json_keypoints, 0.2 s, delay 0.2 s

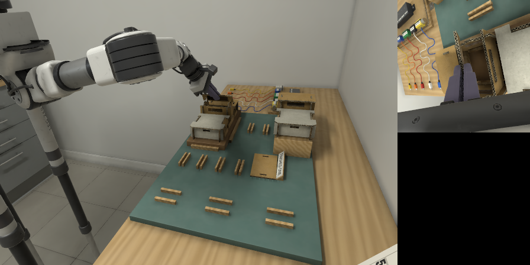R 748 234 152, 57 25 -78, -34 -80 -50, 3. Base. Camera 642 -668 481, 3 88 -47, 100 -6 -7
{"arm": {"points": [679.8, 203.6, 246.2, 751.8, 243.4, 158.0, 744.0, 225.0, 146.4]}, "base": [0.0, 0.0, 0.000]}

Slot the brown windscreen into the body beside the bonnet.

{"arm": {"points": [682.4, 213.0, 233.0, 754.3, 250.9, 144.2, 747.7, 234.9, 134.2]}, "base": [0.1, 0.1, 0.000]}
